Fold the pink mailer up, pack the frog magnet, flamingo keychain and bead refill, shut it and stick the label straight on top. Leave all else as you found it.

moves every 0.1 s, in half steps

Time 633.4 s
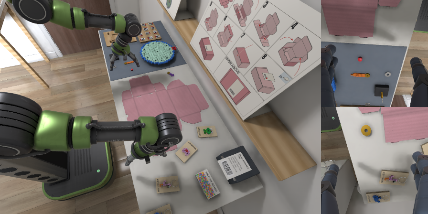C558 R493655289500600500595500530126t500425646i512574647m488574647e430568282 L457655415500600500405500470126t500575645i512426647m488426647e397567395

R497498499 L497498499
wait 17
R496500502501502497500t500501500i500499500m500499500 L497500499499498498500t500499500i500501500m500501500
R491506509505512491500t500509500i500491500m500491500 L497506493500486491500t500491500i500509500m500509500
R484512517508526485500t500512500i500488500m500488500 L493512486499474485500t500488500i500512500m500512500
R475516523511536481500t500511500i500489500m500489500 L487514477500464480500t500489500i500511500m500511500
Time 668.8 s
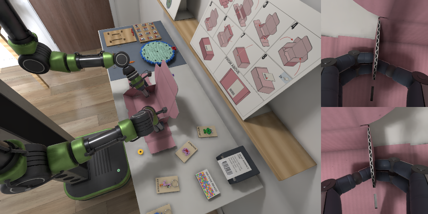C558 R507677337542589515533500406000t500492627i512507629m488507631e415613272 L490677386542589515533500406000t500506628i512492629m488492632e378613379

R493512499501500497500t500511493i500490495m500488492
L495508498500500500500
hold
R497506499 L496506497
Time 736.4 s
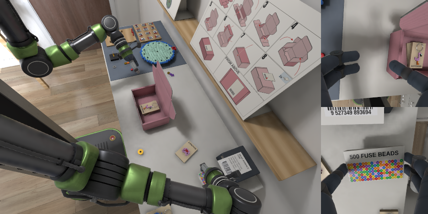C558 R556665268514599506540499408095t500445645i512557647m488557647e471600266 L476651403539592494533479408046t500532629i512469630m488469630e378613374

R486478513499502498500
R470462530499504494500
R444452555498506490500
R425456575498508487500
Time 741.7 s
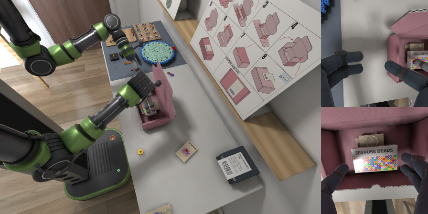C558 R491657358515599505534499406091t500445645i512552646m488553646e427613279 L481649403544590494522483404035t500526628i512474629m488474630e380613376

R509438476505492491500t500512499i500487497m500488499 L522486499508516489500
R517450461509488487500t500512495i500487493m500488495 L520488500508516489500
R527462445509484482500t500512490i500487487m500488490 L519488498509516491500t500501500
R533470438511482481500t500513485i500488487m500487485 L519486498509516491500
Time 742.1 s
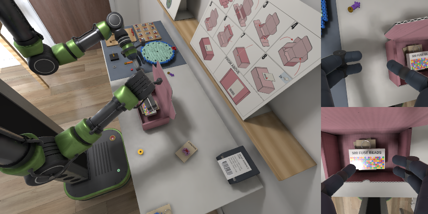C558 R495648351522597511541501409059t500461639i512535637m488538640e424614277 L484646403548587495512487402039t500529630i512472631m488473631e383613378

R537476434509482482500t500512489i500491491m500489489 L521486497507516492500
R539478433509482482500t500501500i500500499m500499500 L521488497507516492500
R544482433509482482500t500505499i500497498m500498500 L522488499507516492500
R544482435509482482500t500502498i500498499m500498498 L522488499509518491500
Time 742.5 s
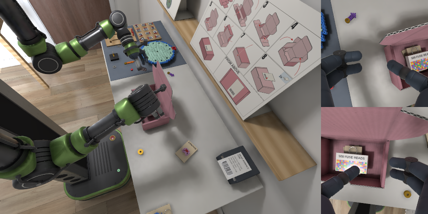C558 R502645340531593520551502414046t500468633i512530632m488532634e420613274 L488644403552585494502492400039t500529630i512472631m488473631e386613380

R546486438508480485500t500502496m500498496 L521488497507518492500
R547486445508480485500t500500497m500499497 L521488497507518492500
R548488455508478485500t500503499m500498499 L521488497507516492500
R547488464508478485500t500501500m500498500 L520488495507518492500
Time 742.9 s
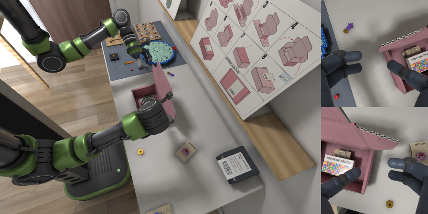C558 R511643331536588530562501422041t500471629i512528631m488529631e421613276 L492643403555583492491496400039t500529630i512472631m488473631e390613382

R546488476507476486500t500501500 L520488495506518493500
R544490486506476488500 L522488494506518495500
R541490494506474488500 L521490492506518495500
R538492500506474490500 L521490492505518497500
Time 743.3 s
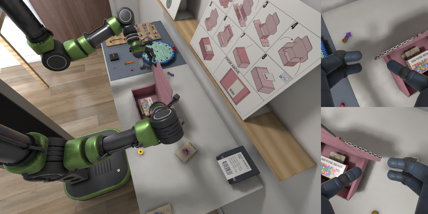C558 R519641329537584539573499432040t500471630i512528631m488528631e428613277 L496641402557581489480501402039t500529630i512472631m488473631e394613384

R531492505505474491500 L517492490504518498500
R526492512504476494500 L516492486504516498500
R514492520502480495500 L513496481
R501494526503484496500 L510496475502506499500
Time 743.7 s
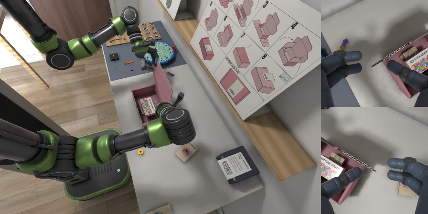C558 R523640331534582546582498443040t500471630i512528631m488528631e435613279 L499640399556581485472503404039t500529630i512472631m488473631e398613386

R493496532 L508498474
R488498530 L506498475
R490500520 L504498485
R494500510
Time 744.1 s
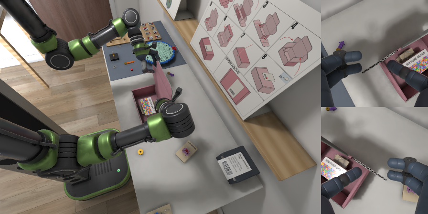C558 R522639336534581547584497445040t500471630i512528631m488528631e436613279 L501640395556581485471503404039t500529630i512472631m488473631e398613385

hold
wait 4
L496498497
hold
hold
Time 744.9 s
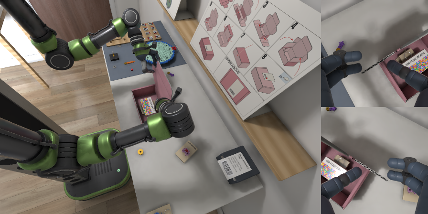C558 R522640336534581547583498445040t500471630i512528631m488528631e436613279 L501640395556581485471503404039t500529630i512472631m488473631e398613385

L497498499
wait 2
R495498513500506500500 L505498487500494500500
R494498525498514501500 L510500475501486502500
R492500526496524502500 L510500475501476502500
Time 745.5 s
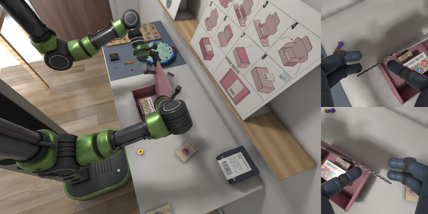C558 R521640339535582545581497441040t500471630i512528631m488528631e435613280 L502640393556582488475503403039t500529630i512472631m488473631e397613385

R492500517496530502500 L505500482500468504500
R491500504497536504500 L496500491500462504500
R490500498497540504500 L492500493500460504500
R489500496497538504500 L489502496502462504500
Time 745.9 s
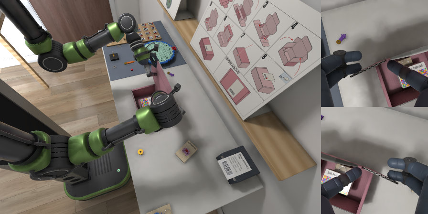C558 R520640339542584535566498425040t500471629i512528631m488528631e430613279 L502640391555583501497503400040t500529630i512472631m488472631e393613382

R490500498496534502500 L492500497502468504500
R493500499498528501500m500500499 L492500497500472504500
R493500499498526501500 L494500496499474503500m500501499
R493500499499526503500m500499499 L494502496499474503500
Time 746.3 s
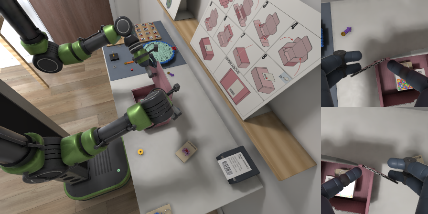C558 R519640339546585526552497415041t500471629i512528631m488529631e426613277 L501640391552585510514503401040t500529629i512472631m488471631e389613381

R491500500499526503500m500499499 L494502496501474502500
R491500500498526501500 L493500494501474502500m500501499
R491500500498528501500m500498499 L493500494501472502500m500501499
R489500501498534501500t500499501 L493500490501466502500t500501500
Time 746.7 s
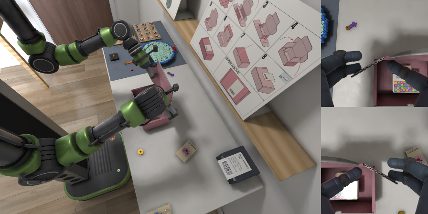C558 R518640339549586517538497408040t500471629i512528631m488529631e423614276 L500640391549585518530504405040t500528629i512472631m488472631e386613380

R486500504500540500500 L492500488500460500500
R484500508500542500500 L492500484500458500500
R483502510500540500500t500498501m500498499 L494500483500460500500
R484500514500536500500 L497500479500464500500t500502501
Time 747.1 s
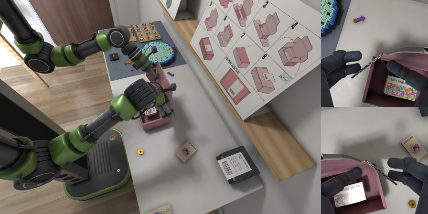C558 R516641340551586504515496401040t500472630i512528631m488529631e420613274 L498640388542586529552504414040t500528629i512472631m488471631e383613380

R485500516499534498500 L499500478502466499500m500502499
R484500518500530496500 L500500476503470496500
R485500520500526496500t500498500 L500500476503474496500t500502501m500503499
R489500514 L500500482
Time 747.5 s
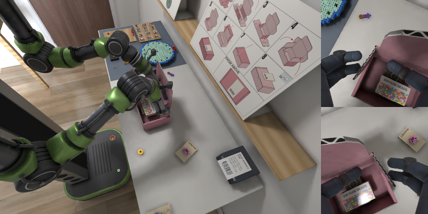C558 R514641343552585495498496400041t500471630i512528631m488529630e420613273 L498641385537585537566504425040t500529629i512472631m488471630e382613381

L500500491501492497500
hold
Rm500497499 L499500498
hold
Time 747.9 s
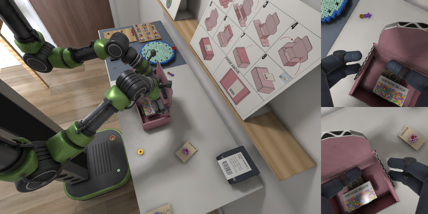C558 R513641343553585495496496400041t500470629i512528631m488528630e420613273 L499641384537584538567504426041t500529630i512472631m488471630e382613381

Rt500504500i500496500m500499500 L499500498498500501500t500496500i500504500m500501500
R499500498501500506500t500505500i500495500 L498500501496502506500t500495500i500505500m500500501
R498498496500496513500i500495500m500501500 L496498502490504511500t500495500i500505500
R496496497501492522500t500505500i500495500 L496496500485510516500t500495500i500505500
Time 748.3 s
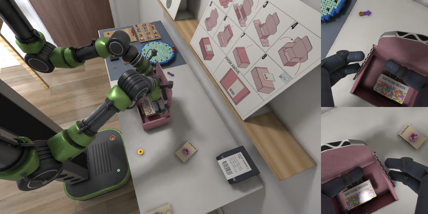C558 R513641343548587495498496400035t500475629i512524631m488529631e421613274 L498641384534587535566504425034t500525630i512477631m488470631e384613381

R496496500501486526500t500505500i500495500 L495496498483514519500t500495500i500505500
R494496501500484529500t500505500i500495500 L495496498483516521500t500495500i500505500m500501499
R493496499498484528500t500505500i500495500m500499500 L495498498482516524500t500495500i500505500
R495498498498484528500t500505500i500499500 L495496498484516523500t500495500i500500499
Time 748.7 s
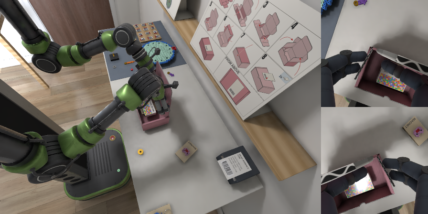C558 R512641343534594499508496400028t500481629i512520631m488531631e426613278 L497641384525594522558504418026t500519630i512481631m488470631e390614381

R496498497497484526500t500505500i500500499 L495498498485516520500t500495500i500500499
R496498497497486521500t500505500 L495498498489514519500t500495500
R496498497498488519500t500505500 L496498500490512516500t500495500
R496498497499494516500t500505500 L496498500492506515500t500495500
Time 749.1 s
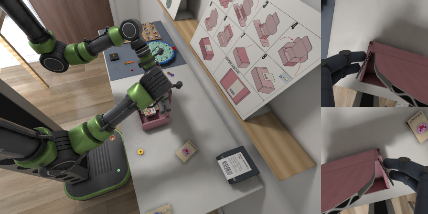C558 R512641342521598500516497401022t500487629i512521631m488531631e432613282 L497641384517598514550503414021t500513630i512480631m488470631e396613382

R497500495498496514500t500505500 L496498502494502512500t500495500
R496500497t500505500 L496500500497500508500t500495500
R495500498499500503500t500505500 L497500499499500503500t500495500
R490502498504500494500t500501500 L491502495501500493500t500498498i500502499m500503499
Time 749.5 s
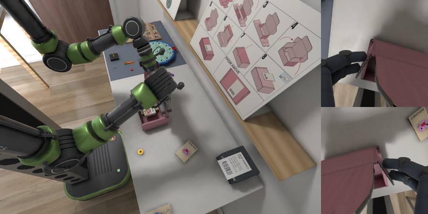C558 R511641342517599500517497402016t500492629i512521630m488531631e435613283 L496641384513599512550504413015t500507630i512480630m488470631e399613382

R484504494507500486500t500502498i500497499m500496499 L484504494503500483500t500496496i500505498m500506498
R479506492510500480500t500505495i500494498m500492498 L479508492503500479500t500493494i500508497m500509497
R476508491512500479500t500508493i500492496m500490496 L476508491504502476500t500493495m500509497
R479508492512500479500i500493497m500492497 L478508491504502476500t500494497i500508498m500508498
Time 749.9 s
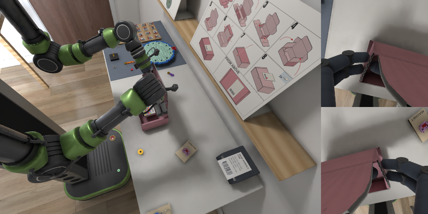C558 R508642341527596506517501402006t500498624i512517629m488524629e427613278 L493642383525596513549499413003t500500624i512485629m488477628e390613381

R479510492512500479500t500505498i500493498m500493498 L479510492506502475500t500496499i500507498m500506499
R480510494511498477500t500503500i500493498 L481510492506500475500i500507498m500505499
R480510494511498477500t500503501m500496500 L481512492506500475500t500496499i500507498
R480512494511498477500t500503500i500493499m500496500 L481514492504502476500i500508498
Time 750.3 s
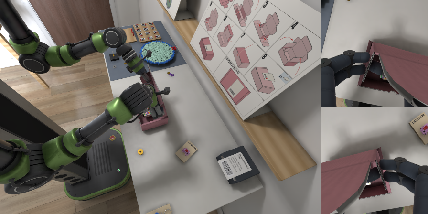C558 R505643340540591512519505402000t500501624i512515629m488521628e417613272 L490643382539591516549495413000t500499624i512485629m488480628e378613380

R481514493512498479500t500504499i500492498 L481516493504502476500m500504499
R481516493512498479500m500496499 L481516493504502476500t500496498
R484516494512498479500t500504498i500491497m500495499 L482518495506502475500i500509497m500505499
R484518494512498479500t500505498 L484520494504502476500
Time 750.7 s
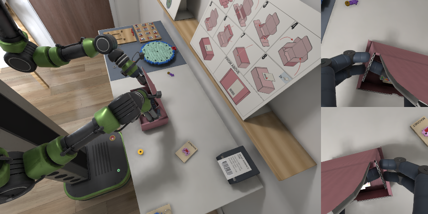C558 R502645339551584519520509403000t500501625i512515629m488520629e407611266 L487645381552584518547491412000t500499625i512486629m488480629e367611379

R485520496512498479500 L486520493504504476500
R485522496511498477500t500505497 L486522493504504476500
R488522497511498477500m500495498 L487522495506502475500
R488522497512496479500 L487522495506502475500
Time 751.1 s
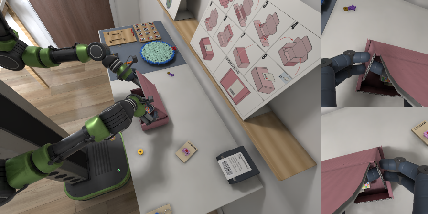C558 R500648338561575525523513404000t500502625i512515630m488520629e399609260 L485648380563575520544487411000t500499625i512486630m488480629e357608379

R489522496512496479500 L489524496504502476500
R489522496512496479500 L489524496504504476500
R489524496512498479500 L489524496505504478500
R489524496512496479500 L489524496507504477500
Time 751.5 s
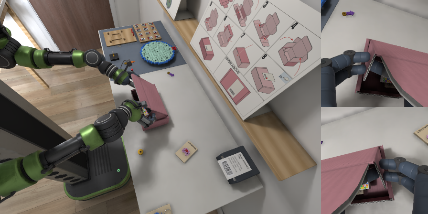C558 R498651337570564531527516405000t500501625i512515630m488520629e394606256 L483651379574564521540484410000t500499625i512486630m488481629e350606379

R491524495512496479500 L492524497505504478500
R493524494511496477500 L492524497504504476500
R494526496509498478500 L493526499504504476500t500494496m500503499
R494526496510498480500 L493526499507504477500
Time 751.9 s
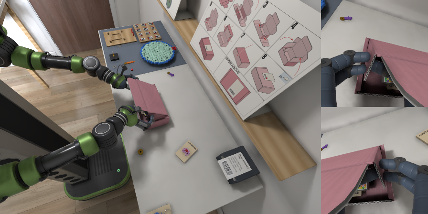C558 R496654337577552536531518407000t500501625i512515630m488519629e390605254 L481654378583552521535481408000t500500626i512486630m488481629e347604379

R496526495510496480500 L493526499507504477500
R496526497512496479500t500506495m500497498 L496526500507504477500
R498526496510496480500 L496526500505504478500
R499518498507498486500 L498520501504502485500
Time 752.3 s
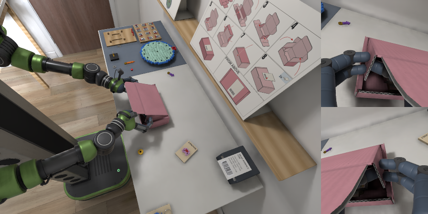C558 R495657336582540540535520408000t500500625i512515630m488519629e390604254 L480657378589540521531481407000t500500626i512486630m488481629e346604379

R501510497503498492500 L499512503
hold
R504504498
hold
Ri500493497m500499500 Lt500495496i500506497m500502499
Rt500505497i500495499m500501501 Lt500498499i500502499m500501500
Rt500504497i500496499m500502501 Lt500501500i500499500m500499500
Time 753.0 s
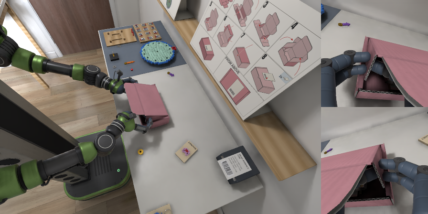C558 R495658336583538541536519409000t500500626i512514630m488520629e390604254 L480658378590538522531481407000t500501626i512486630m488481629e347604379

Rt500503498i500497499m500502501 L501502502t500502500i500498500m500497500
Rt500503499i500498500m500501500 Lt500503500i500496500m500496500
Rt500502499 Lt500504500i500495500m500495500
Lt500520501i500488500m500488503
